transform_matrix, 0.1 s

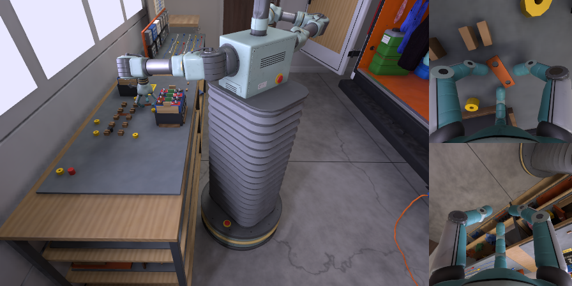R 329 -422 231, 0 0 -100, 33 94 0, 34, tips 0 -25 146, 22 12 147, -22 12 147. L 575 293 15, 6 -3 -100, 92 -39 7, 47, tips 0 31 133, 27 -16 133, -27 -15 133. Base. Camera -625 749 729, 60 -49 -64, -63 -78 1
right matrix: -0.944 0.330 -0.002 0.329 0.330 0.944 0.001 -0.422 0.002 0.000 -1.000 0.231; gripper: 0.034; thumb: 0.000 -0.025 0.146; index: 0.022 0.012 0.147; middle: -0.022 0.012 0.147
left matrix: 0.390 0.918 0.064 0.575 0.921 -0.389 -0.027 0.293 0.001 0.069 -0.998 0.015; gripper: 0.047; thumb: 0.000 0.031 0.133; index: 0.027 -0.016 0.133; middle: -0.027 -0.015 0.133
base: 0.000 0.000 0.000

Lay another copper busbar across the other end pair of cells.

right matrix: -0.944 0.330 -0.001 0.329 0.330 0.944 0.000 -0.422 0.001 -0.001 -1.000 0.231; gripper: 0.035; index: 0.022 0.013 0.147; middle: -0.022 0.013 0.147
left matrix: 0.390 0.918 0.066 0.575 0.921 -0.389 -0.026 0.294 0.002 0.071 -0.997 0.011; thumb: 0.000 0.031 0.132
